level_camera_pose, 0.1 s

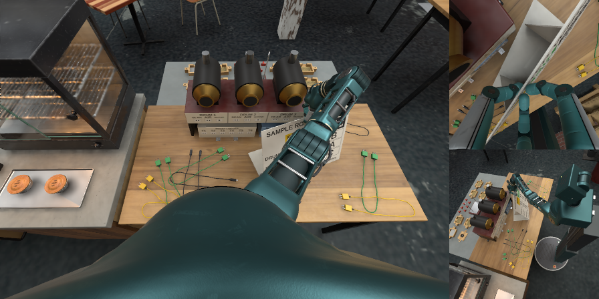R 339 595 475, 3 100 -6, 35 -7 -93, 6, tips 0 -9 151, 10 6 143, -11 6 144. Base. Head -3 60. Camera 852, 0 87 50, 100 0 0
R585649369503600494535493407006t500500500i500500500m500500500 B500500500 E500500

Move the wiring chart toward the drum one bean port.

R587647364500600501535500407000t500522486i490494493m510494493
